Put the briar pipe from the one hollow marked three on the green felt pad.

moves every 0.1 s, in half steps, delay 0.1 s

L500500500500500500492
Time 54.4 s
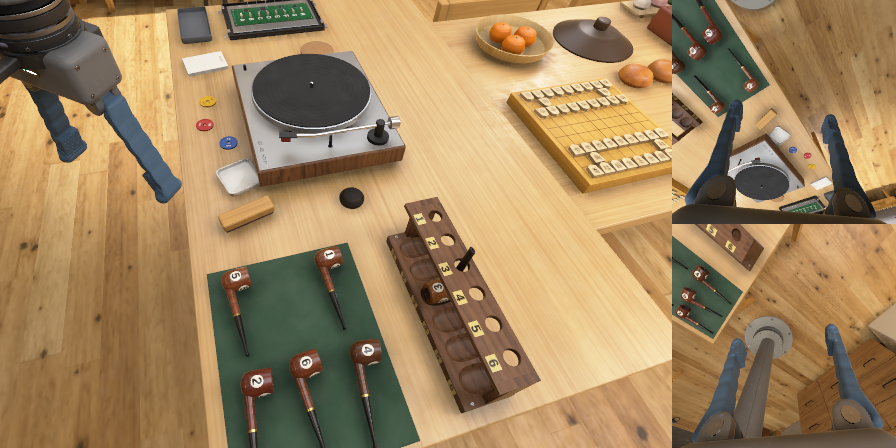C554 R563579238500600500591500459124e595519161 L444588332500600500409500541124e378538283

L505502497500504500500
L515506495501512497484
L533514491503526492500
L553522486506542488489
L575532480508562485500
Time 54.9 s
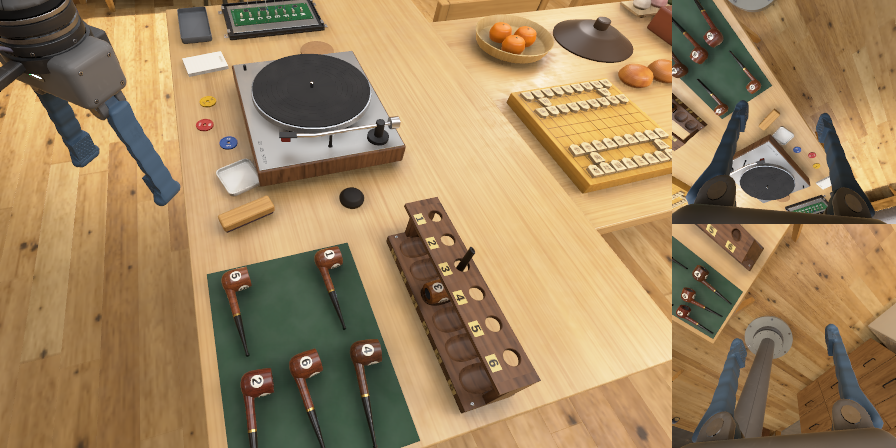C554 R563579238500600500591500459124e595519161 L447589331503600501413502549103e379540283

L594540475511578481492
L608546471517590479500
L610548470521596479492
L611546472525598479500
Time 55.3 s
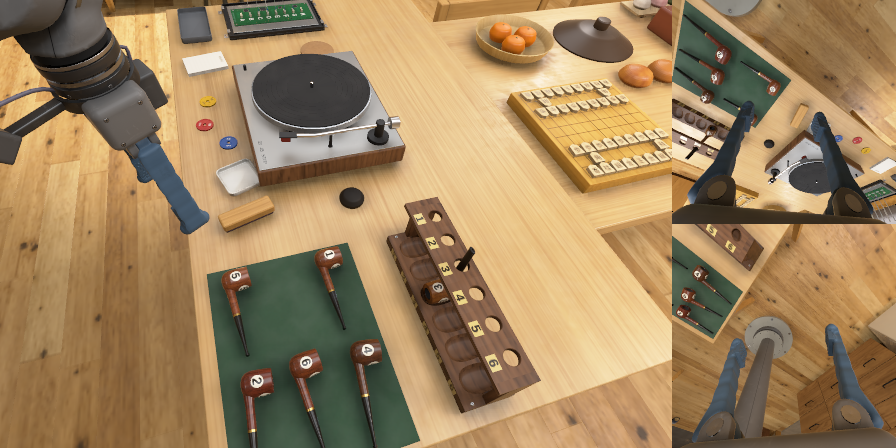C554 R563579238500600500591500459124e595519161 L463596327514599504444505582086e383549283

L609544473530598479493
L605544474533598482500
L602544476538596482491
L601542479541594483500e533570480
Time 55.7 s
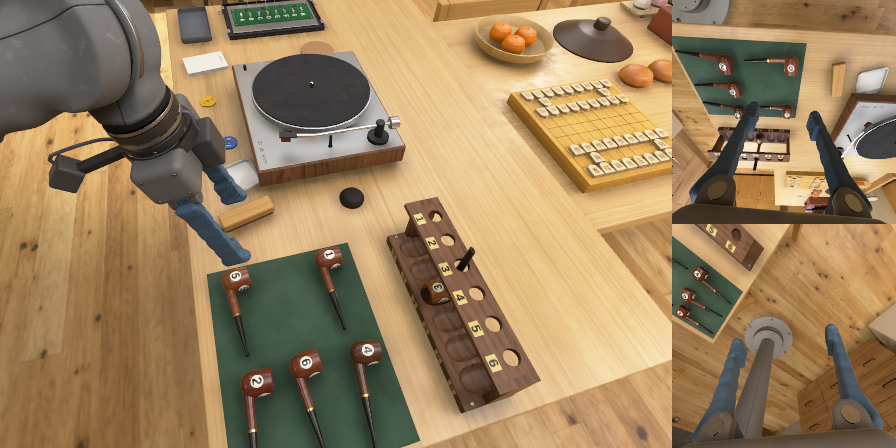C554 R563579238500600500591500459124e595519161 L481604322528596508497492600071e389559281

L597540480545592483493e534570477
L593538482548592484500
L590538484551590487500
L587538487556588487500
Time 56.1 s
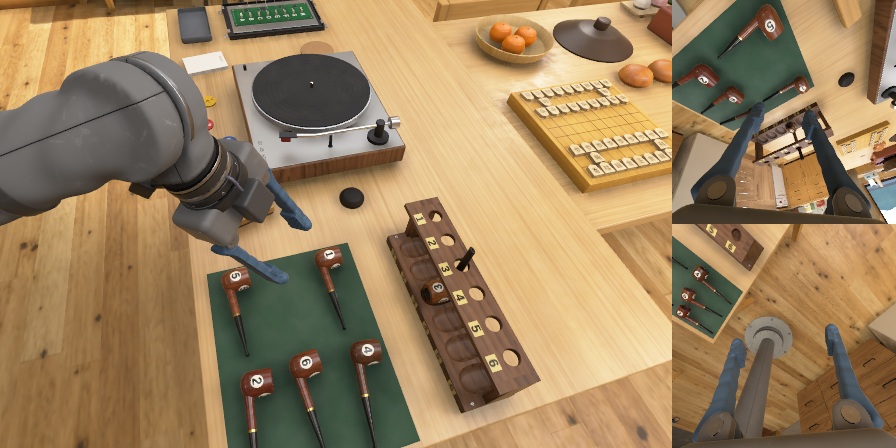C554 R563579238500600500591500459124e595519161 L497610319542590512546467582060e395570278

L585536488558586488500
L582534490561584489500
L578532492564582490500
L574532493568580490500
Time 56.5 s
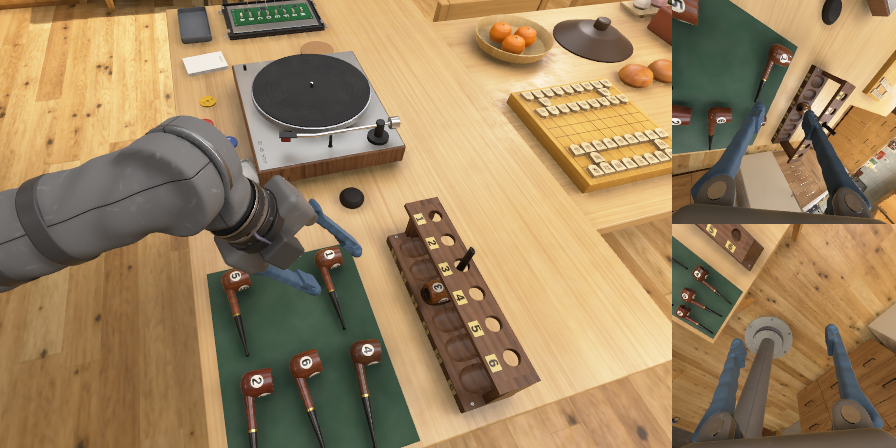C554 R563579238500600500591500459124e595519161 L511616317555582516574443536060e400578274

L571532495571576491500
L569530496574574492500
L566530500576572493500
L563528501579568494500
